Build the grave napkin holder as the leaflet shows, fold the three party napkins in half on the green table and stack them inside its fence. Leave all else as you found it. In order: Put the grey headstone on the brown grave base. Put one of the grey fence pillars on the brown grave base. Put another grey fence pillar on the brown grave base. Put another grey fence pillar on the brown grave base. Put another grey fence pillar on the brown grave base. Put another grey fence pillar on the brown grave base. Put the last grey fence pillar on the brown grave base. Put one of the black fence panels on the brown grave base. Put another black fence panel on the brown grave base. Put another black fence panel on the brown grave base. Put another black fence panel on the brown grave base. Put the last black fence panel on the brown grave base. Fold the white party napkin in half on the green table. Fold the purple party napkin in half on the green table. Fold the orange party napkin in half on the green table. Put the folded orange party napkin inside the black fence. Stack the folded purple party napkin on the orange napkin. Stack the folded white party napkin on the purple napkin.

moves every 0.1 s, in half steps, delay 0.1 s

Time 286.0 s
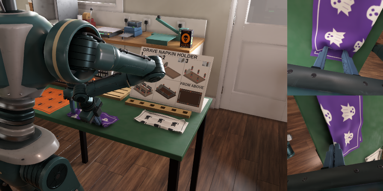C525 R455654505521588543537452580002e513578476 L422658533500600500458500409036e355572549

L502508498
L500508500
L500508500
hold
hold
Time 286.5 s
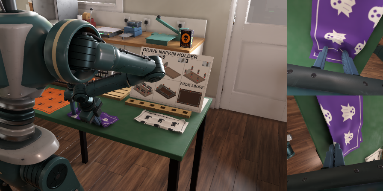C525 R455654504521588543537452580002e513578476 L423659533500600500458500409036e356573549

hold
L496504501500500500504
L493504503500500500507
L491504505
L489504504500500500504
L489504504
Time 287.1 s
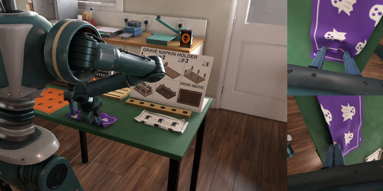C525 R455654504521588543537452580002e513578476 L422659533500600500458500409047e354573549

L489504504500500500503
L489504506
L489504506
L489504506
L489504504
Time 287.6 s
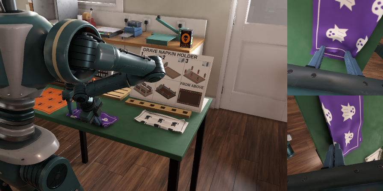C525 R455654504521588543537452579002e513578476 L420659534501600499458500409050e352573549

L489504504
L489502506
L491500505
L495494503
L498484502
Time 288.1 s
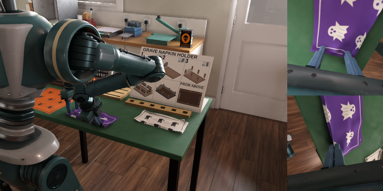C525 R455654505521588543537452580002e513578476 L418659535500600500458500409050e350572549

L500474500
L502468498
L502466500
L504466499
L507468497
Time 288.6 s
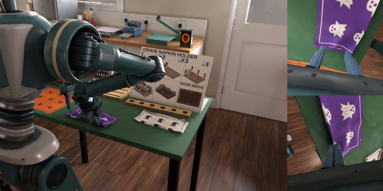C525 R455654505521588543537452580002e513578476 L418650535500600500458500409050e349568550

L507480497
hold
hold
hold
R500500500500500500518
hold
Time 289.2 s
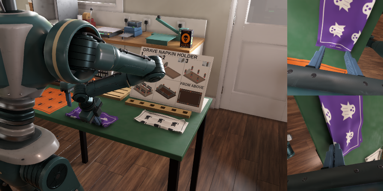C525 R455654504521588543537452580003e513578476 L419648535500600500458500409050e349567550

hold
hold
hold
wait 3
R497494495
R495486491498500502500
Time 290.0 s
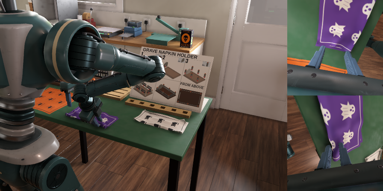C525 R455654504521588543537452580020e513578476 L419648535500600500458500409050e349567550

R496470489493500505500
R500462488489500506500
R507466495482500509500
R515476506474500512500
R522482516472500514500
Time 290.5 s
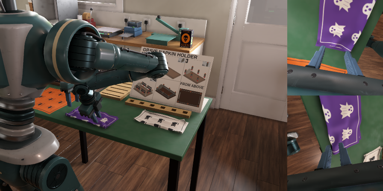C525 R456647502515593533539463584020e519570473 L419648535500600500458500409050e349567550

R525484520472500514514
R528488525474500512500
R530492529476500512500
R531500533478502511500e506476499
R529504535482502509500e499486504
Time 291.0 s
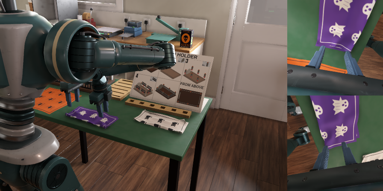C525 R463643509504600509542490590034e523562471 L419648535500600500458500409050e349567550

R520504525487500506500
R514502514491500505500
R507500507
R502500502500500500500
hold
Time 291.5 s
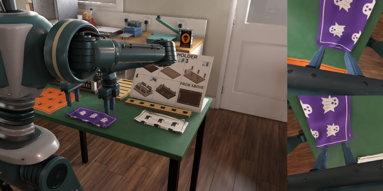C525 R467644514499600500543500590034e523562471 L419648535500600500458500409050e349567550

hold
hold
hold
B500503500
B501508500
B502514500
